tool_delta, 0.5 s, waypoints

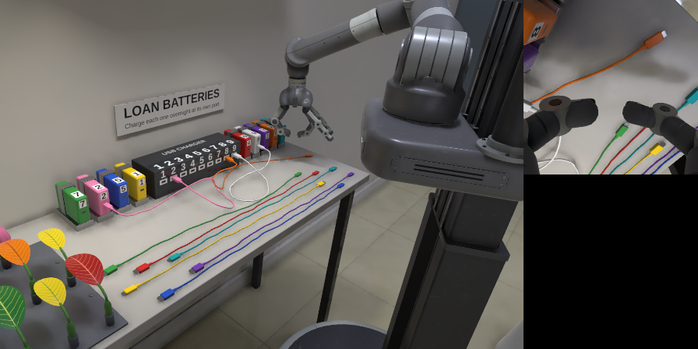R 154 512 1316, 6 100 -3, 99 -6 -13, 22, tips 0 -24 157, 30 125 156, 0 22 160, -30 125 157. Base. Camera 608, 4 46 89, 100 -8 0

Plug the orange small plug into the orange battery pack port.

R527539507500498557500t500499501i500499501m500501500r500500500
